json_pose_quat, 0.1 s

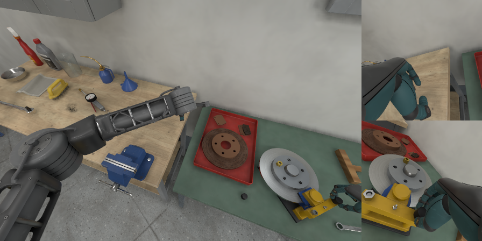R 379 -611 124, 1 0 -100, 97 24 1, 17, tips 15 32 124, 24 63 125, 5 64 125, -10 43 56. L 663 40 269, 3 0 -100, -95 -30 -3, 14, tips 17 -26 107, 17 -68 108, 6 -43 74, -10 -41 66. Base. Camera 234 5 780, 61 4 -79, 7 -100 0
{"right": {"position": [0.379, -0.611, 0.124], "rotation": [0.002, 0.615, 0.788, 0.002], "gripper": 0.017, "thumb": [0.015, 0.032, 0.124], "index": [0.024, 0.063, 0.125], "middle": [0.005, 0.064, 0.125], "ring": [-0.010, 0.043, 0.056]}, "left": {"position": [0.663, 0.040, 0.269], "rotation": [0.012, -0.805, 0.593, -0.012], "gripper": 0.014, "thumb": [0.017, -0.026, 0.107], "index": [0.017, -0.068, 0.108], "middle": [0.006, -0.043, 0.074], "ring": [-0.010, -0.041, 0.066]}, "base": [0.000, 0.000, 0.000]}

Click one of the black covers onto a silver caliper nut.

{"right": {"position": [0.379, -0.611, 0.119], "gripper": 0.002, "thumb": [0.015, 0.045, 0.120], "index": [0.023, 0.058, 0.123], "middle": [0.006, 0.058, 0.122]}, "left": {"position": [0.664, 0.039, 0.269], "gripper": 0.015, "thumb": [0.017, -0.026, 0.106], "middle": [0.007, -0.043, 0.074]}}
